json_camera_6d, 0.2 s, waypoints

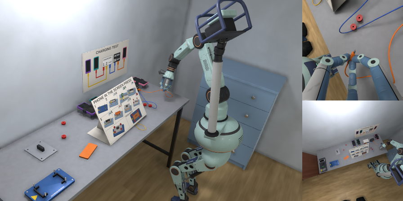R 102 -86 2019, -32 94 7, 0 -8 100, 2, tips 0 -14 147, 5 3 144, -6 3 145. Base. Camera 1072, 11 -85 -51
{"arm": {"position": [0.102, -0.086, 2.019], "rotation": [-0.946, -0.322, -0.030, -0.004, -0.080, 0.997], "gripper": 0.002, "thumb": [0.000, -0.014, 0.147], "index": [0.005, 0.003, 0.144], "middle": [-0.006, 0.003, 0.145]}, "base": [0.000, 0.000, 0.000]}

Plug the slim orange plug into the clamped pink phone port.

{"arm": {"position": [0.086, -0.098, 2.052], "rotation": [-0.859, -0.454, 0.237, 0.160, 0.202, 0.966], "gripper": 0.008, "thumb": [0.000, 0.006, 0.135], "index": [-0.011, -0.009, 0.132], "middle": [0.011, -0.010, 0.131]}, "base": [0.000, 0.000, 0.000]}
